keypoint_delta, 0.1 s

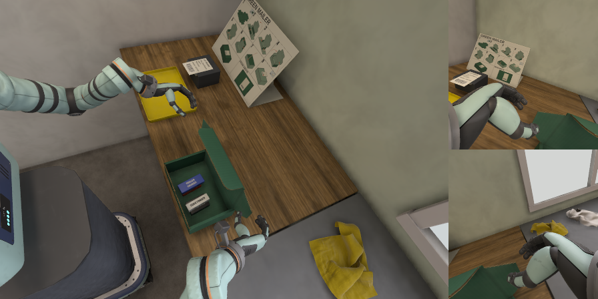R 144 571 151, 6 55 84, 97 15 -17, 39, tips 13 13 105, 18 65 105, 3 65 105. L -32 559 473, 68 55 -49, -50 -13 -85, 39, tips 12 -13 104, 17 -65 105, 3 -65 105. Base. Camera 1557, 12 85 51, 99 -14 0

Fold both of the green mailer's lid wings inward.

R500501499505500500497498501t500500499i500499500m500501500 L524511493501498498503500508t500500500i500500500 B500500500
